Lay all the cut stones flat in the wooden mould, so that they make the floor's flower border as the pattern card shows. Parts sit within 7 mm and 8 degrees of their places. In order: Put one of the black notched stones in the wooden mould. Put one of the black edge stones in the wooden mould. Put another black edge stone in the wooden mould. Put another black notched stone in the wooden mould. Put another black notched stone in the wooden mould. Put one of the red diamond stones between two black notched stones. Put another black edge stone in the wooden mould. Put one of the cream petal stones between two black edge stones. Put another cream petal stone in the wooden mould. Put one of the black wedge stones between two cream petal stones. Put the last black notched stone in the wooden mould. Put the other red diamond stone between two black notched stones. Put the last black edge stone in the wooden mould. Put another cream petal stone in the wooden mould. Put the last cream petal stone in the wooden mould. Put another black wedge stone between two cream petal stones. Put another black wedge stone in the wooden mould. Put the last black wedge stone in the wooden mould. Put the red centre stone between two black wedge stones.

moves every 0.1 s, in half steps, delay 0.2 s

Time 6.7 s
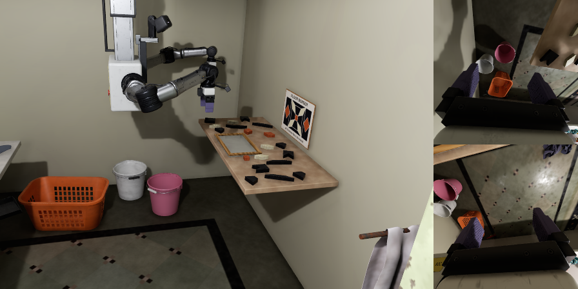C523 R498630670500600500525500403094e434608625 L502638901500600500525500403094e421604903

hold
B500498497
B500493491
B500485481
B500477470
B501468460
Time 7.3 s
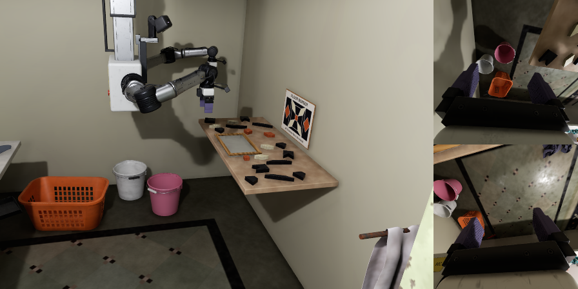C523 R495630663500600500521500402094e431608621 L507638893500600500521500402094e425604900

B502461451
B504454443
B507448436
B510441429
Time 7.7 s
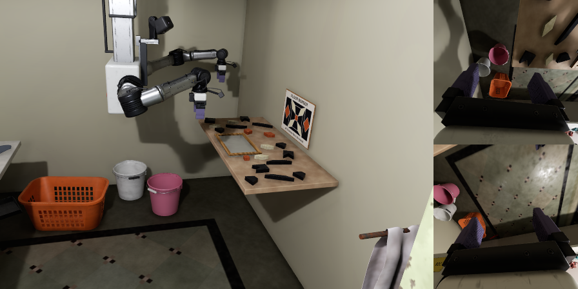C523 R486630635500600500509500400094e416608600 L526638862500600500509500400094e446604877

B513436424
B518433420
B523432417
B527432415
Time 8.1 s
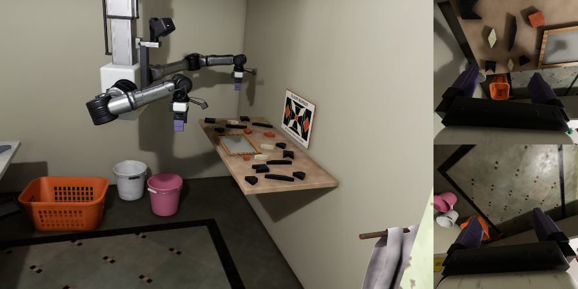C523 R466630590500600500488500401094e390608571 L553638803500600500488500401094e479604835

B531433414
B535435415
B538439416
B540444420
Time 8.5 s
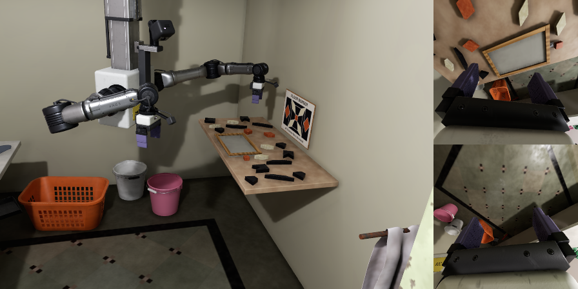C523 R438630545500600500464500407094e360608545 L575638731500600500464500407094e511604780

B541450424
B540457430
B537463436
B533470444
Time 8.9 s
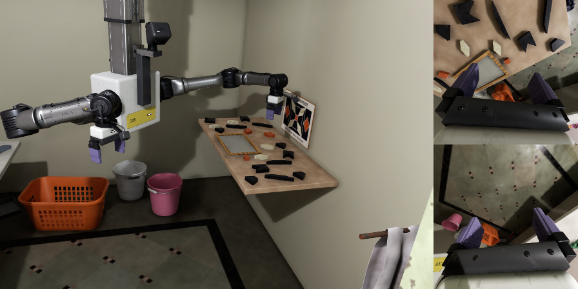C523 R412630513500600500445500417094e336608530 L586638664500600500445500417094e534604726

B530476452
B524482461
B519487471
B512492481
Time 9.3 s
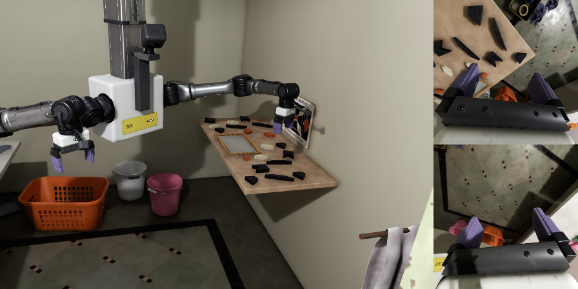C523 R394630497500600500433500426094e321608525 L588638622500600500433500425094e545604691

B506496491
hold
hold
hold
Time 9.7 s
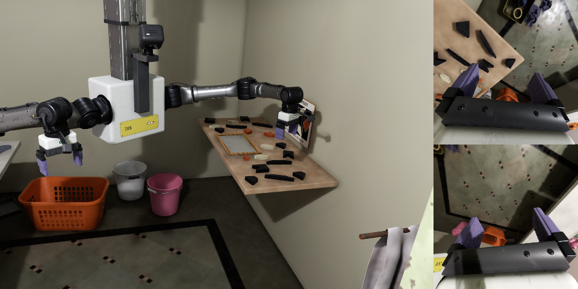C523 R389630494500600500431500428094e317608524 L587638612500600500431500428094e547604682

hold
hold
hold
hold
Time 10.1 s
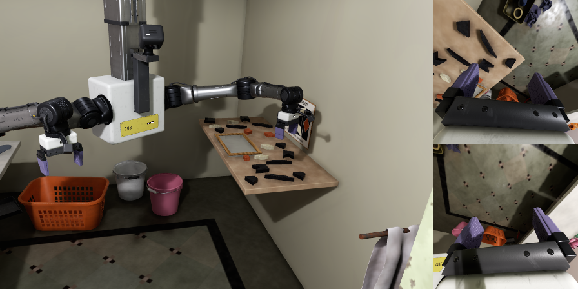C523 R389630494500600500431500428094e317608524 L587638612500600500431500428094e547604682

L504508514500504500500
L509520531500510500477
L520538561500518500500
L528550586500524500500
L534558599500528500500
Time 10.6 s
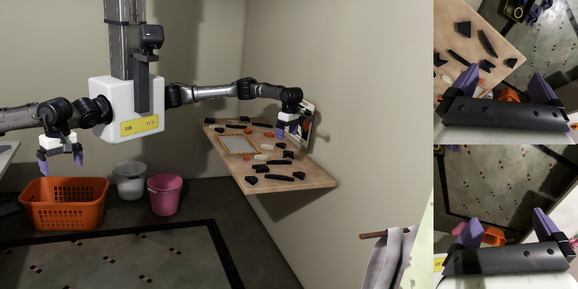C523 R389630494500600500431500428094e317608524 L588641616500600500427500431093e547607688

L534560599500528500500
L532560595500528500500e489524570
L531560598500528500500e487520566
L531560598500530500500e487522560
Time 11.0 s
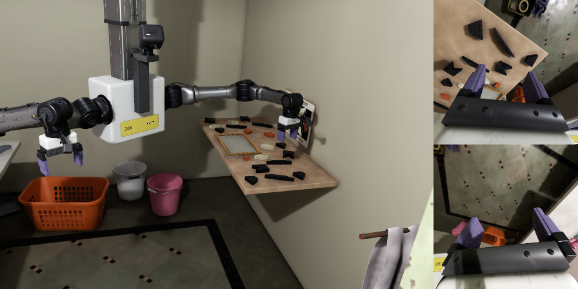C523 R389630494500600500431500428094e317608524 L595653636500600500415500447071e546613703

L532560599500528500500e485522556
L533560597500528500500
L533560597500528500500
L533560597500530500500
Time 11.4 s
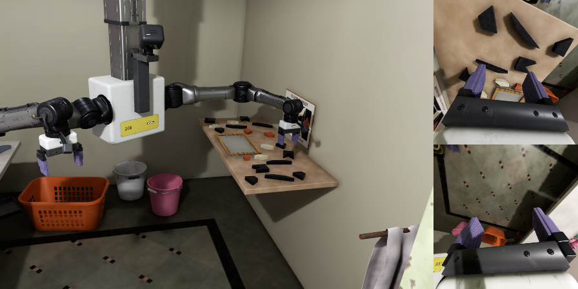C523 R389630494500600500431500428094e317608524 L602665656500600500406500465071e543617714

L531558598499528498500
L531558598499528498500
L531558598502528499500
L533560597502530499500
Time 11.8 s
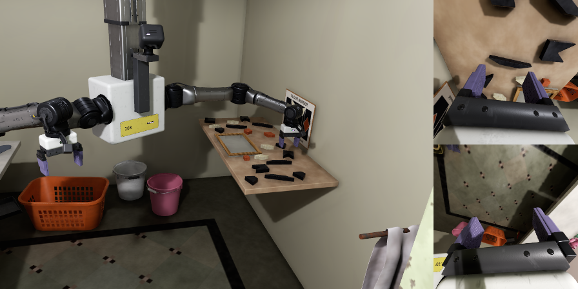C523 R389630494500600500431500428094e317608524 L608677676500600499401500485071e540622722

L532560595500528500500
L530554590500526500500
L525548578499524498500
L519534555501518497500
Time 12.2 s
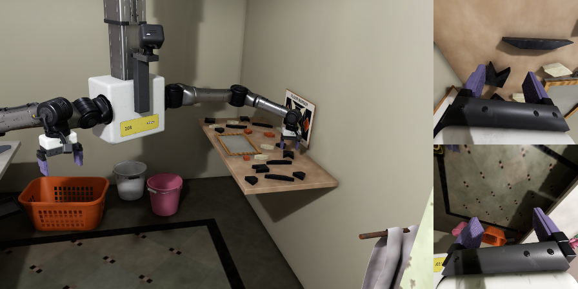C523 R389630494500600500431500428094e317608524 L615690696499600500400499505071e540626722

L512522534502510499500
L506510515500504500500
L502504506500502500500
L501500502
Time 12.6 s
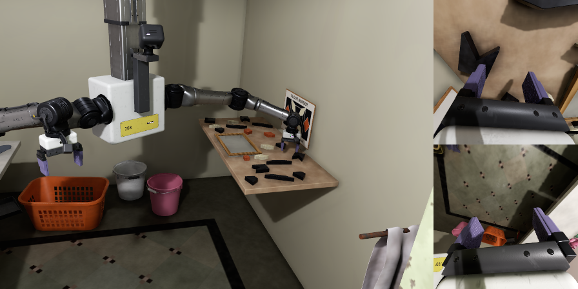C523 R389630494500600500431500428094e317608524 L618696706500600500401500516071e540629720

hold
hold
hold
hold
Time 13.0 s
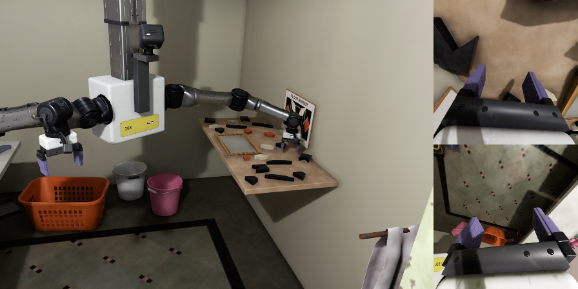C523 R389630494500600500431500428094e317608524 L618696707500600500401500517071e540629720

L492488491500508500500e497484512
L482476477500518500500
L464474461500528500500
L450484445500536500500
L440492437500540500500
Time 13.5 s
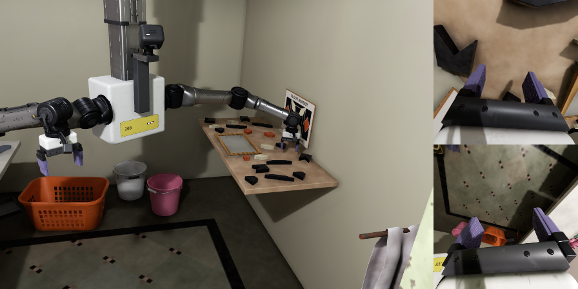C523 R389630494500600500431500428094e317608524 L615693703500600500404500528071e538626725

L439498435498540501500
L441500434498540501500
L443500433500540500500
L441500434501540502500
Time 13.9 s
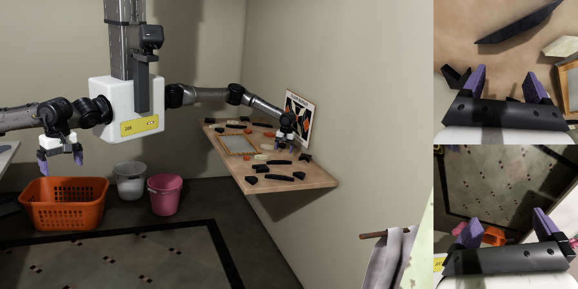C523 R389630494500600500431500428094e317608524 L604692691500600500414500551071e535624731

L439500435501540502500
L442500436498540501500
L442500436498538501500e506494493
L442504436500538500500
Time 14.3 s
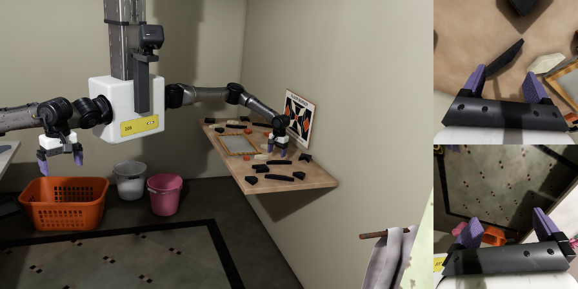C523 R389630494500600500431500428094e317608524 L592692678500600500432500573071e535624732

L443506433500540500500
L446512440501538502500
L452514449501534502500
L465518463498528501500
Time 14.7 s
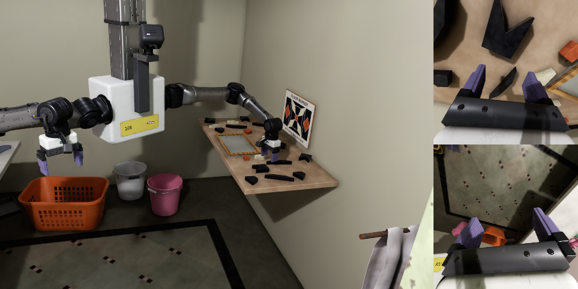C523 R389630494500600500431500428094e317608524 L580692664501600500455500589071e536624729

L479518476498520501500
L491514489500510500500
L496506495500506500500
L499502498
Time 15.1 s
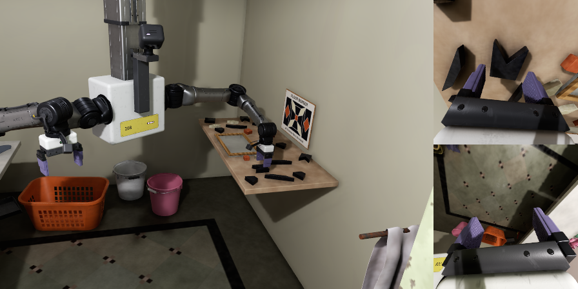C523 R389630494500600500431500428094e317608524 L574696657500600500471500596071e538625726

hold
hold
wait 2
L496510502
L494520502
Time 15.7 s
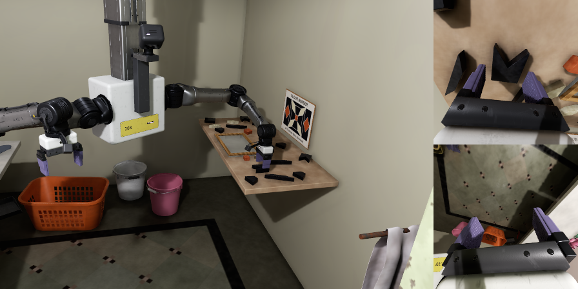C523 R389630494500600500431500428094e317608524 L573696657500600500473500596071e538625726

L494526502
L498522501500498500500
L500516500
L502508499500500500479
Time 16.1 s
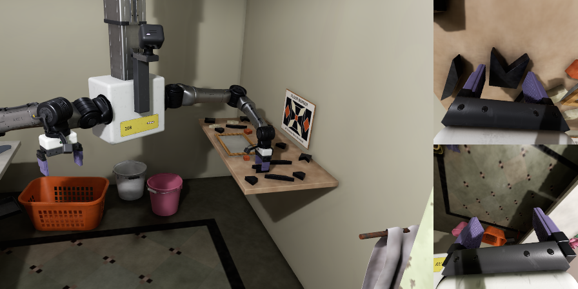C523 R389630494500600500431500428094e317608524 L573701657500600500472500596071e538627726

hold
hold
hold
hold
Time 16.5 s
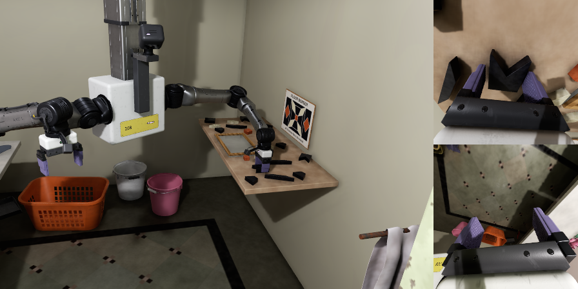C523 R389630494500600500431500428094e317608524 L573702657500600500472500596071e538627726

hold
hold
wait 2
L500484500
L499468503
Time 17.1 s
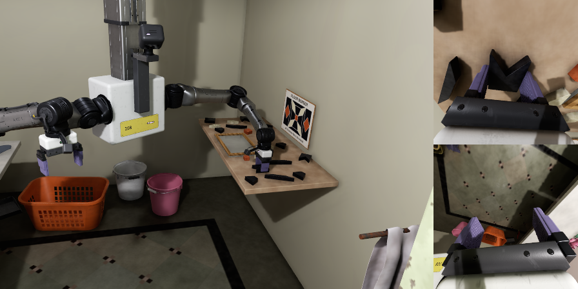C523 R389630494500600500431500428094e317608524 L573702657500600500472500596058e538627726

L499454513
L496450532
L491456560
L487468586
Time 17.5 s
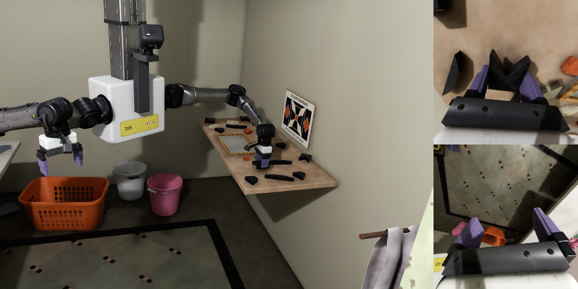C523 R389630494500600500431500428094e317608524 L572694660500600500472500596058e536625730

L484486600503502501500
L484494600
L485500598500502500500
L488500599
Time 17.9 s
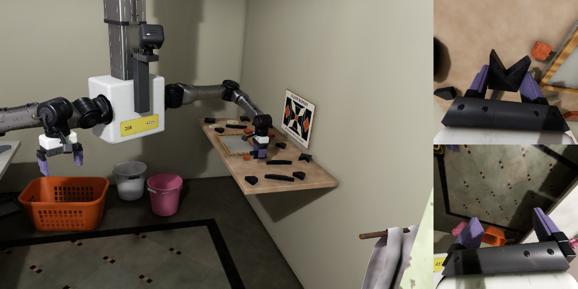C523 R389630494500600500431500428094e317608524 L569690679500600501473499596058e526622744

Re500498500 L486500600e438494559
L485502598
L487506591500502500500
L487510582
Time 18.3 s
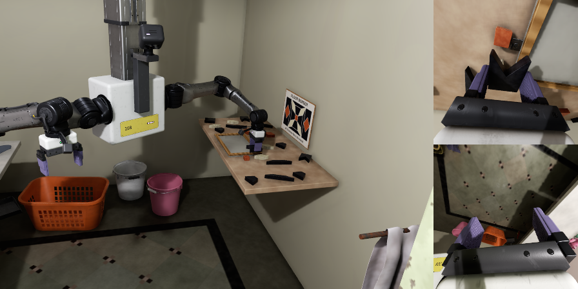C523 R389630494500600500431500428094e317608524 L566690699500600500473500596058e513620757

L492512558
L495512535
L498508516
hold
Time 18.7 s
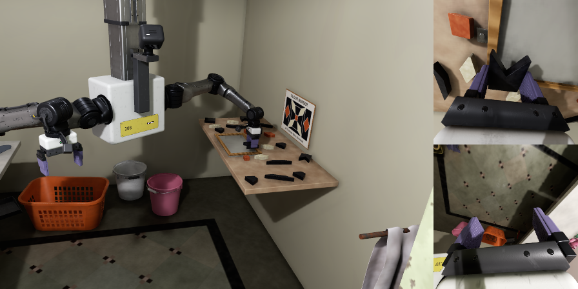C523 R389630494500600500431500428094e317608524 L564693712500600500474500597058e506619762

L501500502
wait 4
L500500500
L497504499500502500500
L496508500
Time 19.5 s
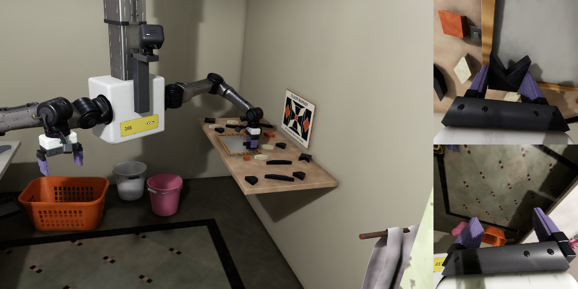C523 R389630494500600500431500428094e317608524 L564693713500600500474500597058e506619762

L496510500
L498512501
L500512500
L502510499
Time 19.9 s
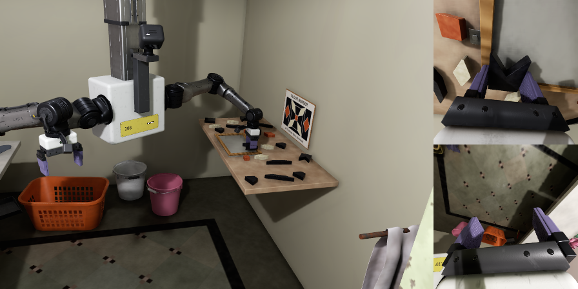C523 R389630494500600500431500428094e317608524 L563695713500600500475500597058e506618762

L502510499
L500510500
L500510500
L502510499
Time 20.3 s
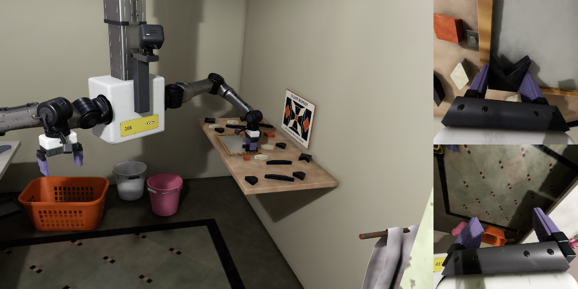C523 R389630494500600500431500428094e317608524 L564698713500600500475500597058e507619761

L504508498
L506506498
hold
L504502498500500500510
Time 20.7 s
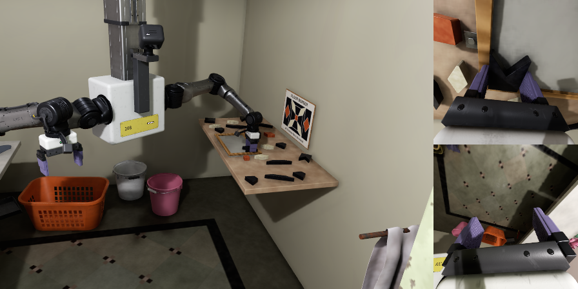C523 R389630494500600500431500428094e317608524 L564700712500600500475500597058e508619760

L500500500500500500506
hold
hold
hold
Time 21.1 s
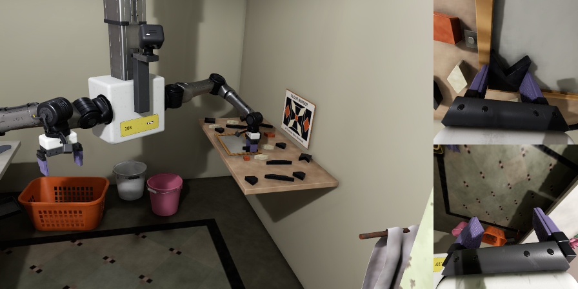C523 R389630494500600500431500428094e317608524 L564700712500600500475500597058e508619760

hold
hold
L500488500
L501476497
L509466490
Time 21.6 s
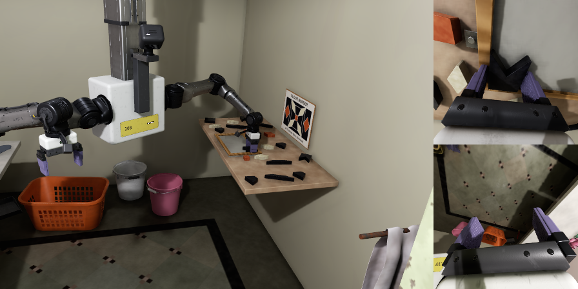C523 R389630494500600500431500428094e317608524 L564700712500600500475500597064e508619761

L523466477500502500466
L546474454500504500500
L566482435500506500500
L576490424500508500500
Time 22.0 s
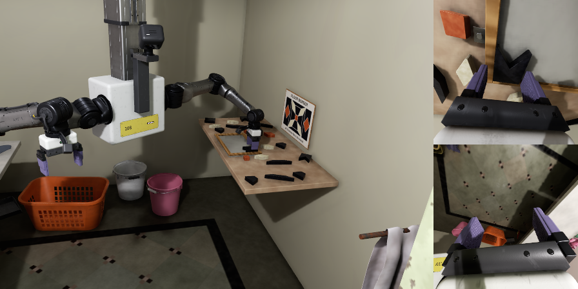C523 R389630494500600500431500428094e317608524 L567693709500600500476500597064e511619758

L576498424500508500500
L574504425500508500500
L573506427500508500500
L568510431
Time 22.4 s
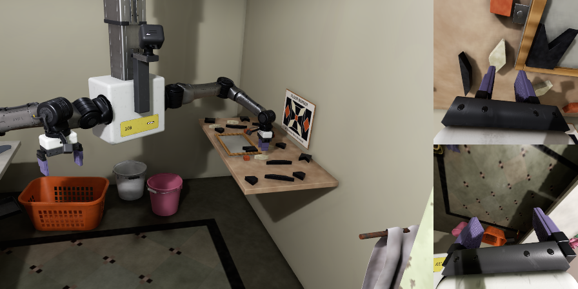C523 R389630494500600500431500428094e317608524 L582692694499600500481500598030e526622744

L561514439501506497500e549508427
L543518458
L528516475
L513516490500500500500
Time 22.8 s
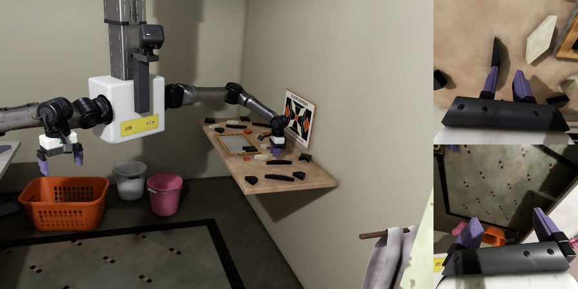C523 R389630494500600500431500428094e317608524 L596694681500600501486499599030e536624729

L505508496
hold
hold
L500500500
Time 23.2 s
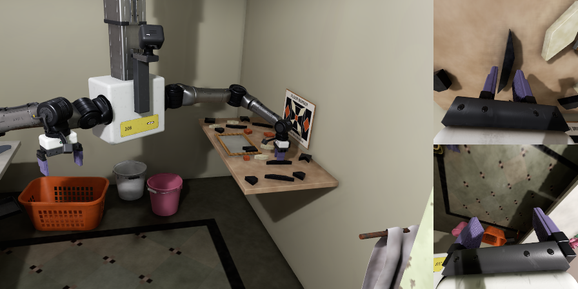C523 R389630494500600500431500428094e317608524 L598696678500600500486500599030e538625727

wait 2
L500510500500502500500
L498520501
L498526501
L499526503
